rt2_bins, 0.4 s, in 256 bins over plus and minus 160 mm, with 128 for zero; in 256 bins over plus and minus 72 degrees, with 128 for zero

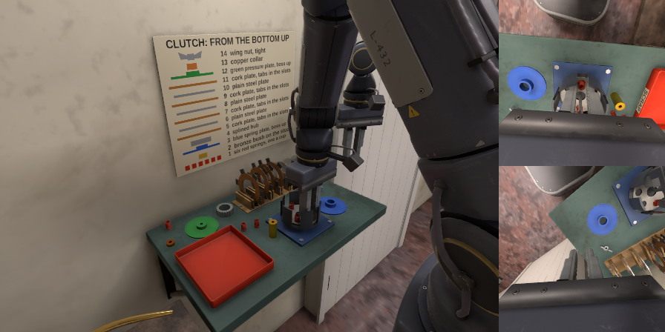R 446 -32 133, 0 0 -100, 37 93 0, 15. L 397 143 54, 0 0 -100, -15 99 0, 15. Base. Camera 19 495 408, 79 -43 -43, -49 -87 -4

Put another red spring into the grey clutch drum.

0 128 128 128 128 128 128 221 131 132 174 128 128 132 189 128 128 128
